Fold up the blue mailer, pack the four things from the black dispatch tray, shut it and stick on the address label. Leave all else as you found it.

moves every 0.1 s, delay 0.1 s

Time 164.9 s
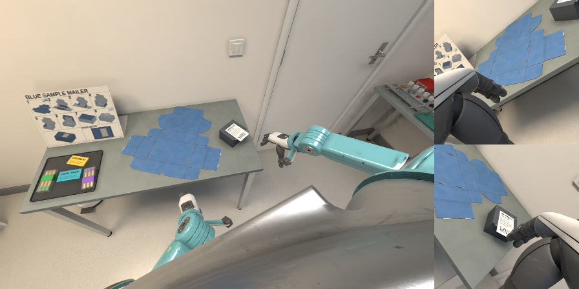C553 R555653347500600500455500589096t515488623i521606624m504606625e613579276 L479662291500600500545500411096t515512623i521394624m504394625e448614207 E473553

hold
R489489499500499500500 L488490500500501500500
R471472497500497500500 L469475501500502500500
R458461496500495500500 L455465501500503500500
R455458496500495500500 L451463501500504500500
R456459496500495500500 L452462502500504500500e463496501
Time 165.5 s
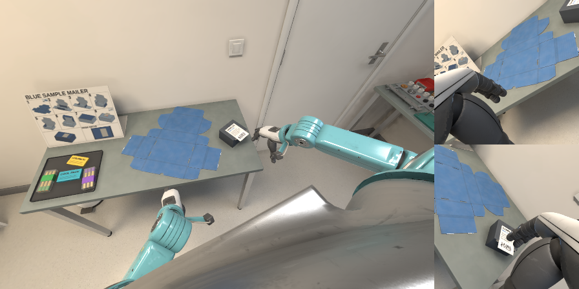C553 R542641345500600500450500587096t515488623i521606624m504606625e611580279 L465650291500600500542500409096t515512623i521394624m504394625e441614206 E473553

R457459495500495500500 L454462502499504500500e463494504
R457459496499495500500 L454462501499504500500e465492505
R456458496499495501500 L453463501500504500500e466490504
R456458495500494501500 L452463501500504500500e466488505
R457459495500494500500 L453463502500503500500e467486507
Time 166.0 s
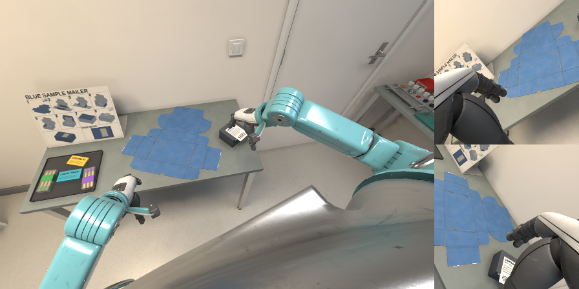C553 R516616343500600500442500581096t515488623i521606624m504606625e595586295 L437628292501600500534500406096t515512623i521394624m504394625e418609207 E473553

R461462496500495500500 L453462502500503501500
R466468497500496500500 L453462501499504501500
R478479498 L453462501499504500500
R491491499 L453463501500503500500
L463470501500503500500
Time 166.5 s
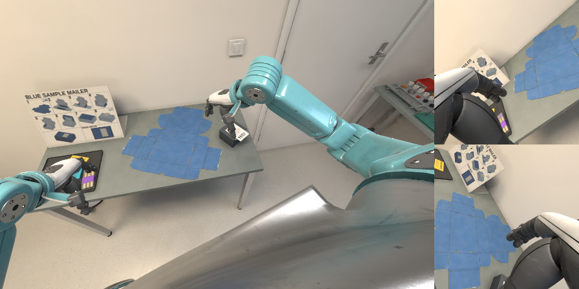C553 R502602341501600500437500578096t515488623i521606624m504606625e580587306 L414610292500600500528500404096t515512623i521394624m504394625e404601210 E473553

L479481501
L490492500
L496498500
hold
hold
